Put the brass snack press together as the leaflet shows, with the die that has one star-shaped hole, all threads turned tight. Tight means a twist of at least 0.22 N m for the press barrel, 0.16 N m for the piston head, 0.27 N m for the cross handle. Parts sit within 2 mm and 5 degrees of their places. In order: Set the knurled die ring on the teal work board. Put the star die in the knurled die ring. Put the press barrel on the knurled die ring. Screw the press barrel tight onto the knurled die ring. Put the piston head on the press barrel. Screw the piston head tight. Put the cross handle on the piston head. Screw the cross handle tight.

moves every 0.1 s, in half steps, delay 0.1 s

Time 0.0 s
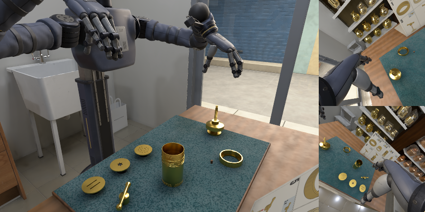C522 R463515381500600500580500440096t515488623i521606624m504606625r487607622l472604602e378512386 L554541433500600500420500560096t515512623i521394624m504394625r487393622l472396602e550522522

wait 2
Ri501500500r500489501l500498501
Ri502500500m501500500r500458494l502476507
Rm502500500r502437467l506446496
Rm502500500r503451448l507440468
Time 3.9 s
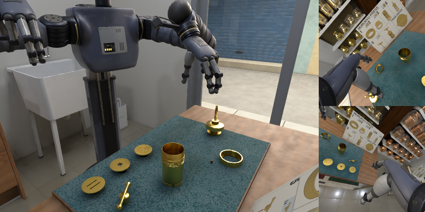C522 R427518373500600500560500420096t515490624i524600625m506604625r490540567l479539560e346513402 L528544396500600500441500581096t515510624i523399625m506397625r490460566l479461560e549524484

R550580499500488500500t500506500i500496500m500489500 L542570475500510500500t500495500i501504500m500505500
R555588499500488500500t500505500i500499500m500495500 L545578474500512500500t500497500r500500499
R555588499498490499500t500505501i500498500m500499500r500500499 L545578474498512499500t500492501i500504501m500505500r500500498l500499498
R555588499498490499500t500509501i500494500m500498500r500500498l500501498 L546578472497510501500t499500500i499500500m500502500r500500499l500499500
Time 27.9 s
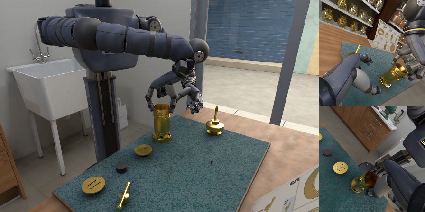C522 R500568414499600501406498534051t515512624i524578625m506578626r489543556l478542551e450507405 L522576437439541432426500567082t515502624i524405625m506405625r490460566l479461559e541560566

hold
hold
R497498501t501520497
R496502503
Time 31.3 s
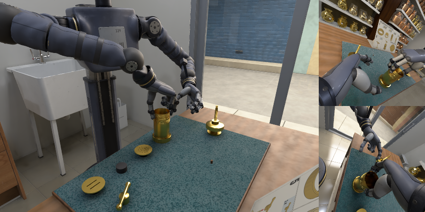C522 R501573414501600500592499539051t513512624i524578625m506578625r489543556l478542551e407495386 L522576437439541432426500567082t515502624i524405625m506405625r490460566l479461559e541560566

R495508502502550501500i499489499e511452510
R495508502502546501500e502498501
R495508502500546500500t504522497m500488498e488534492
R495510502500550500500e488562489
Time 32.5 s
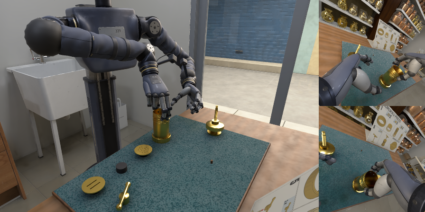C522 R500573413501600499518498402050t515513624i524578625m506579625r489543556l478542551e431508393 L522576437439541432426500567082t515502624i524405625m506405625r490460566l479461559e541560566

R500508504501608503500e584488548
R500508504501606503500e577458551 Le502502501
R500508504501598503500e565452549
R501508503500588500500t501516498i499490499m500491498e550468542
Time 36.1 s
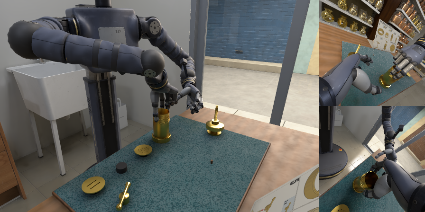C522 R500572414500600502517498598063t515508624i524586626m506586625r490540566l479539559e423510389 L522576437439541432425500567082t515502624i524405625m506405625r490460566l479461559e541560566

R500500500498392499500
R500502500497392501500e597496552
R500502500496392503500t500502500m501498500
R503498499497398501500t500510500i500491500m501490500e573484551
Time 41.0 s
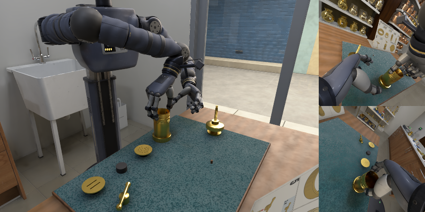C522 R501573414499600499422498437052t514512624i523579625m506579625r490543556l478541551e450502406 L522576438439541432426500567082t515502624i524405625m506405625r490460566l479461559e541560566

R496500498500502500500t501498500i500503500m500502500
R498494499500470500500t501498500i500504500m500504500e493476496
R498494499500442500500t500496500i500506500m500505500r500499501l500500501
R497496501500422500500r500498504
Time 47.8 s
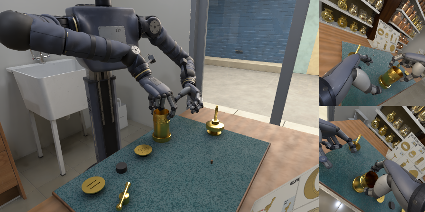C522 R501573414502600500574498433050t516514624i524578625m507580625r490543555l478541551e416504387 L521576438439541432426500567082t515502624i524405625m506405625r490460566l479461559e541560566

R497510496499610502500e600518533
R496510495499610502500e594520540
R496510495501610503500e583526540
R495510497501610503500e580510546
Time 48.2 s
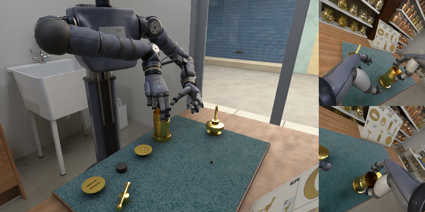C522 R501573414502600499502499400050t516513624i524577625m507579625r490543555l478541551e435508395 L522576438439541432426500567082t515502624i524405625m506405625r490460566l479461559e541560566

R494510499500608504500i499492499m499490498e576474548 Le500496500
R496510500500600504500e566454550
R496508500501590503500t499519497i499493499m500491498e550462542 Le500502500
R496508500500572500500t500508499i500497499m500496499e530498525
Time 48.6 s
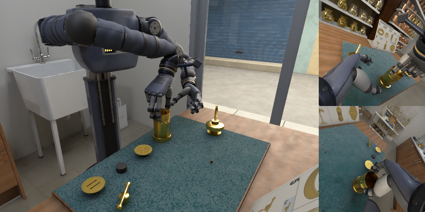C522 R501573414499600499434499425050t516513624i524577625m506579625r490543555l478541551e449501404 L522576438439541432425500567082t515502624i524405625m506405625r490460566l479461559e541560566

R496508500500552500500t500499500i499500500m501500500
R496504500502518501500t501498500i500502500m500501500
R497498501501486503500t500498500i500503500m500503500e496488498
R499494502500456500500t500497500i500504500m500504500
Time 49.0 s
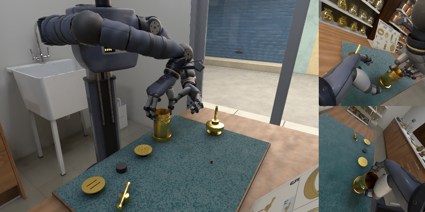C522 R500573414499600499423499437056t516509624i524579625m507580625r490543555l478541551e450502405 L522576437439541432426500567082t515502624i524405625m506405625r490460566l479461559e541559566

R500496500500432500500t499496500i500507500m500505500r500499502l500499502e481466488
R498498499500412500500t499498500i500505500m500504500r500498506l500498505
R498498499500400500500t499500500r500499504l500499504e457460474
R498500499500396500500r500497504
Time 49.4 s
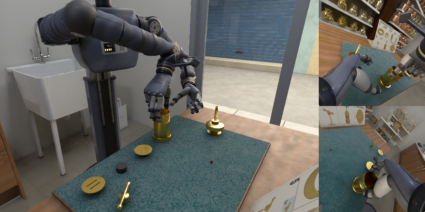C522 R500573414500600499475499403064t515507624i524585625m507585625r490542560l478540555e444494401 L522576437439541432426500567082t515502624i524405625m506405625r490460566l479461559e541560566

R498500499500394500500r500498504l501500502e437468465
R499500502500394500500t500501500e418490453
R500500500501394498500l500500502
R498500499501394498500r500500502l500500502
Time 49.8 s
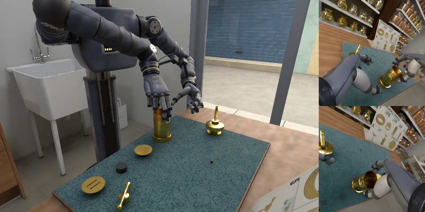C522 R500573414500600499552499415063t515507624i524585625m507586625r490539564l479540557e428491393 L522576437439541432426500567082t515502624i524405625m506405625r490460566l479461559e541559566

R498500499500394500500e411486472
R500500500500396500500r500501501
R500500500503400499500r500501501l500500501e448468496
R501500498503420499500
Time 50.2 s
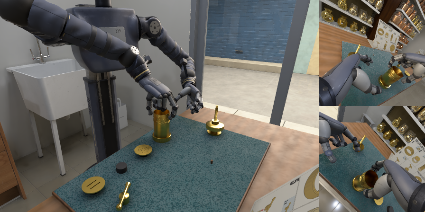C522 R500573415500600499597499477063t515508624i524585625m507586625r490540566l478540559e412486389 L522576437439541432426500567082t515502624i524405625m506405625r490460566l479461559e541560566

R502498496503448499500
R502498496503466499500
R502498496501474498500
R500500500500474500500e525460522
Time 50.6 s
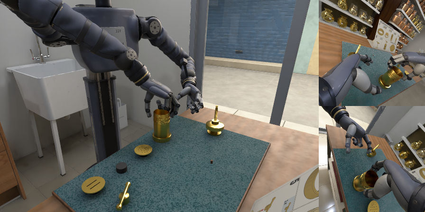C522 R500573414501600500600499509063t515508624i524585625m507586625r490540566l478540559e414478392 L522576437439541432426500567082t515502624i524405625m506405625r490460566l479461559e541560566

R501500498500474500500
R504498497498474499500
R500500500500474500500
R498502499500464500500
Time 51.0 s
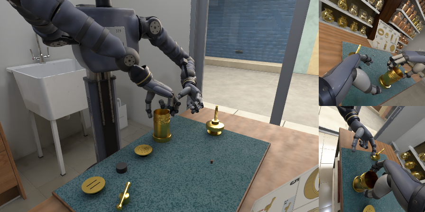C522 R500573414501600500596499528063t515508624i524585625m507586625r490540566l478540559e412482391 L522576437439541432426500567082t515502624i524405625m506405625r490460566l479461559e541560566

R498500499500446500500e457624465
R499500497500436500500e476630476
R499502497500430500500
R500500500500416500500
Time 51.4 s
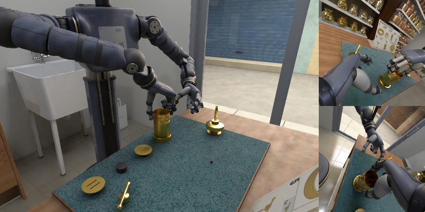C522 R500573414501600501574499567063t515508624i524585625m507586625r490540566l478540559e408505386 L522576437439541432426500567082t515502624i524405625m506405625r490459566l479461559e541559566

R502500501500402500500
R502500501500394500500e586526524
R502500501500392500500
R502498501499392502500e606504543
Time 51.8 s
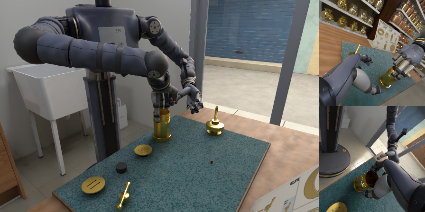C522 R500573414501600502507498600063t515508624i524586625m507586625r490540566l478540559e425513390 L522576437439541432425500567082t515502624i524405625m506405625r490460566l479461559e541560566

R502500501497392501500
R500500500497392501500e594490553
R500500500497394501500
R501498498497404501500
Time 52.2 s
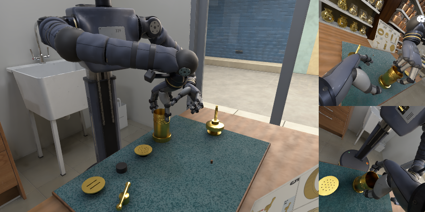C522 R500573414500600503433498575063t515508624i524586625m507586625r490540566l478540559e444512401 L522576437439541432426500567082t515502624i524405625m506405625r490460566l479461559e541560566

R501500498497418501500e545482535
R501500498496440500500
R501498498496462500500
R498500499497482501500
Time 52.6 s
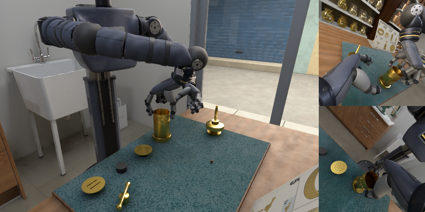C522 R500573414499600501407498537063t515508624i524586625m507586625r490540566l478540559e450509405 L522576437439541432426500567082t515502624i524405625m506405625r490460566l479461559e541560566

hold
hold
hold
R503500504t500507500i500493500m500494500
R504500506t500513500i500487500m500488500e499508502
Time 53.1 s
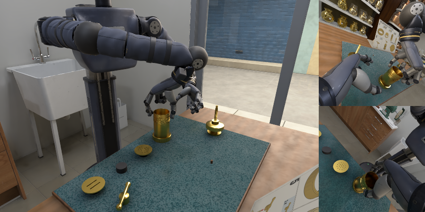C522 R500573414498600501406498535062t515508624i524585625m507586625r490540566l478540559e451509406 L522576437439541432426500567082t515502624i524405625m506405625r490460566l479461559e541560566

Rt500512500i500488500m500488500e502512501
Rt500505500i499499500m499500500
R500500500t500517498i498494499m499496498r500500498l501500498
R500502500t501529494i498489498m499490497r500500497
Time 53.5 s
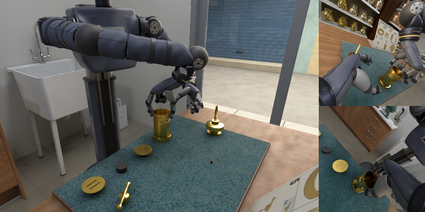C522 R500573415498600500406498535053t516512625i524579626m506580625r490540566l478540559e451511406 L522576437439541432426500567082t515502624i524405625m506405625r490460566l479461559e541560566

R500516500500514500500t502531493i499486498m500488497l501500497
R499530502500532500500t502532492i499483497m500485496r500500497
R497530501500554500500t502531493m500485497r500500497l500500498
R498524499500574500500r500500497l500500498e468520475
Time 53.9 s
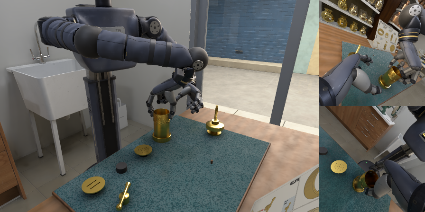C522 R501575415499600500413499549050t515514624i524579625m506578624r490540562l479540556e449514405 L521576438439541432426500567082t515502624i524405625m506405625r490460566l479461559e541560566

R499518497500592500500r500500497l500500498e443516462
R498518499501604498500e426524451
R496518498503610499500i498485498r500501497l500501498
R496518498502610501500
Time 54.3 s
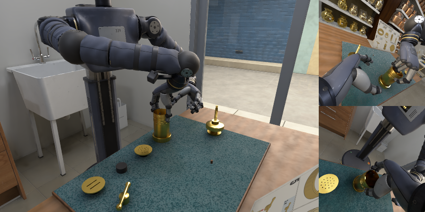C522 R501575415500600500465500594049t514513624i525578625m506577624r491540559l479540554e434516395 L521576438439541432426500567082t515502624i524405625m506405625r490460566l479461559e541560566

R496518498502608501500e399512457
R496518498502608501500m500487497r499501499l500501498e399504464
R496518500502608501500e405492471
R497518501502604501500
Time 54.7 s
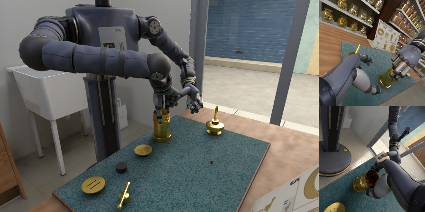C522 R501575415500600501544499590049t513513624i525578625m506578624r490541557l478541551e414515387 L521576438439541432426500567082t515502624i524405625m506405625r490460566l479461559e541560566

R497518501502588501500r500501499
R497518501500572500500
R497518501500566500500
R496518503502564501500
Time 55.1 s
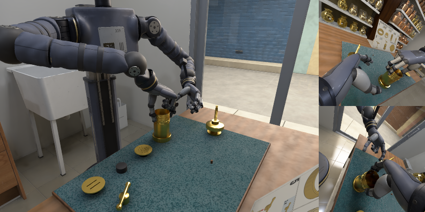C522 R501575414501600500588499547049t512513624i525578625m506578624r490542556l478542551e404508385 L521576438439541432426500567082t515502624i524405625m506405625r490460566l479461559e541560566

R496518503502562501500
R496518503502562501500e496510498
R496518503502564501500
R496518503502574501500
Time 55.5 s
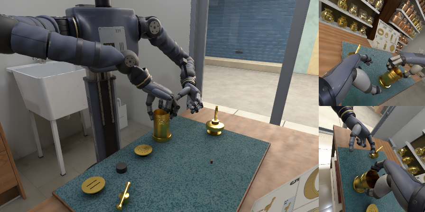C522 R501575414502600500600498503049t511514624i525578625m506578624r490542556l478542551e403507385 L521576438439541432426500567082t515502624i524405625m506405625r490460566l479461559e541560566

R499518502502584501500
R499518502499594502500e557538511
R499516502499604502500e577532517
R501516503502608501500e591540529
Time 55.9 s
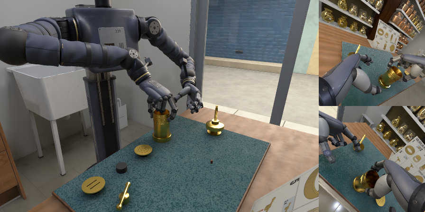C522 R501575414502600499581498442049t511514624i525578625m506579624r490542556l478542551e414514387 L521576437439541432426500567082t515502624i524405625m506405625r490460566l479461559e541560566

R501516503502610501500e596540536
R499516502501610503500e598524541
R499516502500608504500e597488543
R499516502500608504500e592458545
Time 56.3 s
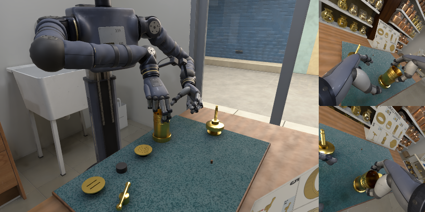C522 R501575415501600499514499401049t508515624i525578625m507580624r490542556l478542551e434516395 L521576437439541432426500567082t515502624i524405625m506405625r490460566l479461559e541560566

R499516502499610502500e584452550
R496514498499604502500e568452546 Le500496500
R497514496501594503500t513531494r500501500e555462542 Le502502501
R499514497501576503500
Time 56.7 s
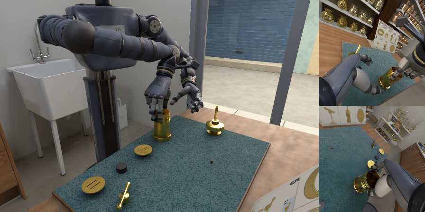C522 R500576415500600498442499419049t507515623i526578625m507579624r490542556l478542551e449505404 L521576438439541432426500567082t515502624i524405625m506405625r490460566l479461559e541560566

R501512498500554500500e514528512
R499512497500534500500e504534505 Le498500499
Rt510530494
hold
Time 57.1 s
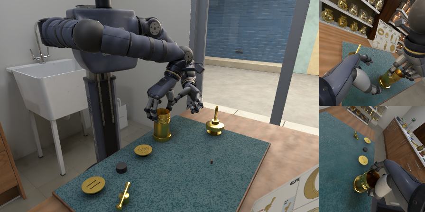C522 R501576415499600499418499443049t507515623i526578625m506579625r490543556l478542551e450509406 L522576437439541432425500567082t515502624i524405625m506405625r490460566l479461559e541560566

hold
R499510497t509529494i497486498m500487497
R499502497499496502500t504514499i498493499m500494499
R497494496499490502500t500499500i500501500m500499500e501482498
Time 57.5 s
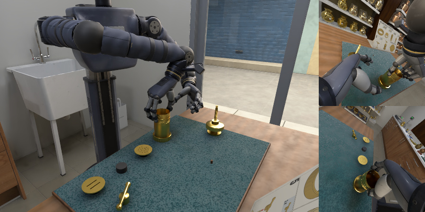C522 R501576415499600499418499443049t507515623i526578625m506579625r490543556l478542551e450509406 L522576438439541432426500567082t515502624i524405625m506405625r490460566l479461559e541560566

R497488496500488500500t500498500i500502500m500501500
R499484497500486500500t500498500i500503500m500503500
R500486500500480500500t500498500i500504500m500504500
R500496500500470500500t503492500i500508500m500508500r500498502l500499502
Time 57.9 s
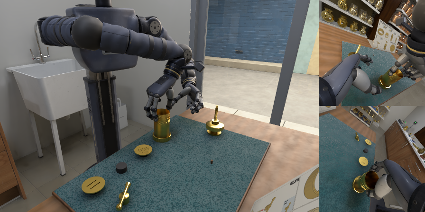C522 R501573415499600499424499434055t507511624i526581625m506581625r490543556l478542551e449505405 L522576437439541432426500567082t515502624i524405625m506405625r490460566l479461559e541560566

R500500500500450500500t505493500i499507500m500506500r500497504l500499503
R500500500500430500500t506496500r500497504l501498506e479470485
R498500499500416500500t505499501i498501500r500499506l500500504
R498500499500408500500t503500501l500500502
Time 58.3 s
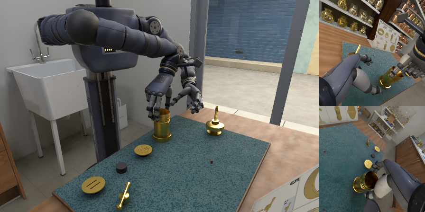C522 R501573415499600499459499409068t512505624i525588625m506588625r490540560l478540555e444499401 L522576437439541432426500567082t515502624i524405625m506405625r490460566l479461559e541560566

R498500499500412500500r500501503l500500502e452470471
R500500500500424500500t501501500r500500502
R499500502500442500500r500500502
R499500502500460500500l500500501
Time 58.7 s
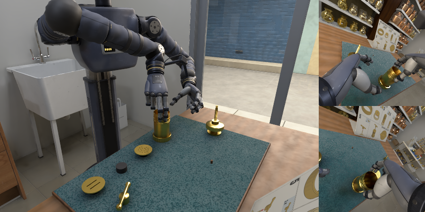C522 R501573415500600498519498402068t515505624i524588625m506588625r490540565l478540558e435494396 L522576437439541432426500567082t515502624i524405625m506405625r490460566l479461559e541560566

R500500500501480498500e485490494
Rl501500501
hold
hold
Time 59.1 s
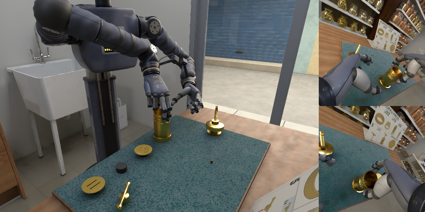C522 R501573415501600499532499405067t515505624i524588625m506588625r490540566l479540559e433493395 L522576437439541432426500567082t515502624i524405625m506405625r490460566l479461559e541560566

R499500502t500508500i500491500m500492500l500499501
R498500504t500512500i500488500m500488500
Rt500512500i500488500m500488500
Rt500501500i500499500m500497500
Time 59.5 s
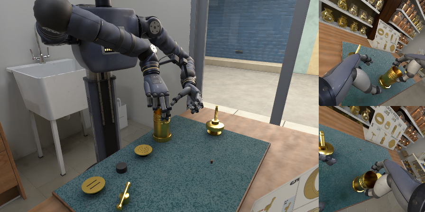C522 R500573415501600499532499405053t515512625i524580626m506580626r490540566l479539560e433493395 L522576437439541432426500567082t515502624i524405625m506405625r490460566l479461559e541560566

Rt501510499i499495499m500496499r500500499l500500499
R501502503500502500500t502522496i499490498m500491497r500500497l501500497
R501516503500514500500t502530493i499485497m500486496
R499528502500532500500t502529494i499485498r500500497l501501497
R500528500502556501500t504530494i498483498m500484497r500500497l501500497
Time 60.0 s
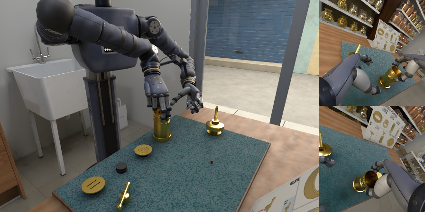C522 R501574415502600498521498402050t512515624i525579625m506580625r490540563l479539557e436495396 L521576438439541432426500567082t515502624i524405625m506405625r490460566l479461559e541560566

R498526499501576503500t505530494r500500497l500500498e550540526
R498518499501592503500t508530494r500500497l500500498e553540532
R497514501502602501500t512530494m499484496r500500497l500500498e551542536
R497514501502600501500t514530494l500501498e543538531 Le503504499
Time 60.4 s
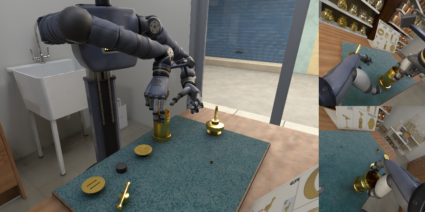C522 R501576415500600498458499409048t506516623i525578625m507580625r491540559l479539554e446502402 L521576438439541432426500567082t515502624i524405625m506405625r490460566l479461559e541560566

R500514500501588503500t510529494r500501498l500501498e532532525
R501514498499566502500e522524518
R499514497500546500500e509528509
R498512499502526501500r499501499l500501499e504526502
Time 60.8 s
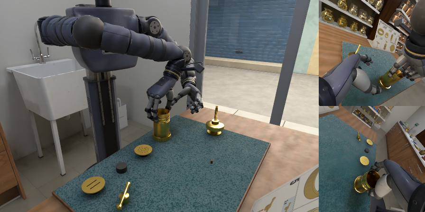C522 R501576415499600499420499440048t504515623i525578625m507579625r491541557l479540552e451507406 L522576438439541432426500567082t515502624i524405625m506405625r490460566l479461559e541559566

hold
hold
R500512500500502500500r500502499l500501500
Rt509523497i498489498m499488498r500501500
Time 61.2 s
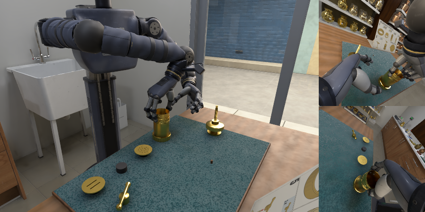C522 R501576415499600499418499443048t505515623i525578625m507579624r490542556l478542551e451508406 L522576437439541432425500567082t515502624i524405625m506405625r490460566l479461559e541561566

R498502499500496500500t503508500i499496500m500496500
R498494499500488500500t500499500i500501500m500501500r500499500l500499500e498480499 Le500500500
R501488498500488500500t499498500i500502500m500502500r500499500
R500484500500488500500t499498500i500503500m500503500
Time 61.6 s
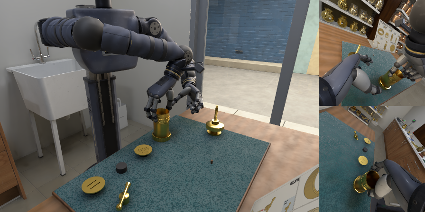C522 R501574415499600499422499438053t505513623i525580625m507581625r490541556l478541551e450505405 L522576437439541432426500567082t515502624i524405625m506405625r490460566l479461559e541561566

R498488499500480500500t500497500i500504500m500504500
R498496499500468500500t505492500i499508500m500508500r500500503l501499504
R501500498500450500500t507493501m499505500r500499504l501499503
R500500500500432500500t507496501r500501505l501499506e477474484
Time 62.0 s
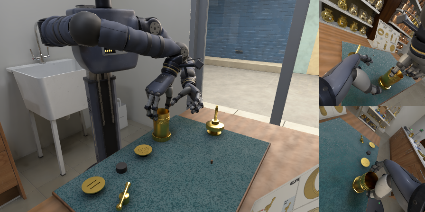C522 R501573415499600499439499420067t509506624i524587626m507588625r490541559l478540554e448502404 L522576437439541432426500567082t515502624i524405625m506405625r490460566l479461559e541561566

R500500500500416500500t505499501r500499505
R498500499500408500500r500499504l500499504e457462474
R497498501500412500500t502500500r500499503l500500502
R497498501500424500500r500500502
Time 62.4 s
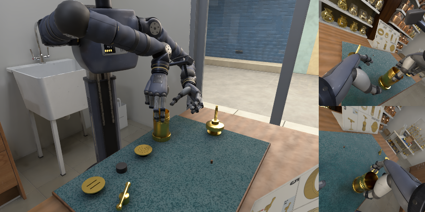C522 R500573415500600499500499400068t514505625i524588625m506588625r490540565l478539559e440495399 L522576437439541432426500567082t515502624i524405625m506405625r490460566l479461559e541560566

R500500500500442500500
R500500500501462498500e472486488
R500500500501480498500
R500500500
